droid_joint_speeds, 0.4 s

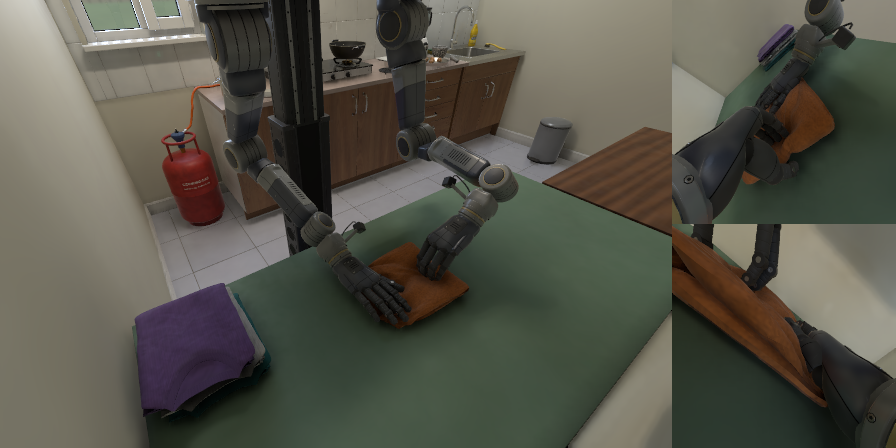R joints 3 -20 -14 82 60 8 -62, 422 -113 754, 48 5 -88, 87 8 48, 30, tips 56 104 75, 27 144 97, 5 153 102, -17 145 97, -40 123 85. L joints 13 19 -24 72 54 -84 -85, 437 41 820, 0 -16 -99, 2 99 -16, 41, tips 15 -19 124, 21 -75 125, 4 -75 125, -13 -76 122, -28 -78 110. Torso joints 658. Base. Camera 747 -432 1354, -66 43 -61, 56 83 -2

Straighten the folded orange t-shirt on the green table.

[0.00, 0.00, 0.00, 0.00, 0.00, 0.00, 0.00, 0.69, 0.001, 0.000, 0.000, 0.000, 0.000, 0.000, 0.000, 0.000, 0.000, 0.000, 0.000, 0.000, 0.000, 0.000, 0.000, -0.04, 0.02, -0.04, 0.04, -0.12, 0.01, 0.11, 0.57, 0.000, 0.000, 0.000, 0.000, 0.000, 0.000, 0.000, 0.000, 0.000, 0.001, 0.003, 0.000, 0.000, 0.000, 0.000, 0.000, 0.000, 0.000, 0.000]
